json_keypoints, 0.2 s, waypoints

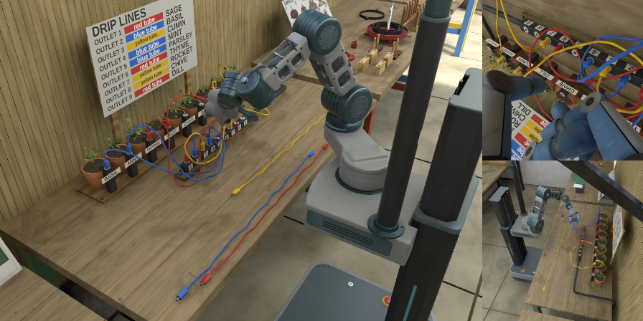R 541 35 200, 57 -47 -67, 58 81 -8, 17, tips 0 -41 158, -17 0 122, 0 -5 145, 23 0 94. Base. Camera -217 1057 916, 45 -68 -58, -84 -54 -1
{"arm": {"points": [472.6, 92.1, 280.6, 530.4, 20.5, 201.4, 551.7, 50.5, 198.4], "thumb": [0.0, -41.0, 157.5], "index": [-17.3, 0.0, 122.4], "middle": [0.0, -5.1, 144.5], "ring": [22.7, 0.0, 93.9]}, "base": [0.0, 0.0, 0.000]}

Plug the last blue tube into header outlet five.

{"arm": {"points": [462.4, 53.7, 285.9, 500.9, -25.7, 202.7, 525.4, -1.1, 198.0], "thumb": [0.0, -40.8, 157.5], "index": [-23.5, 0.0, 112.7], "middle": [0.0, -7.4, 142.4], "ring": [23.6, 0.0, 98.4]}, "base": [0.0, 0.0, -0.001]}
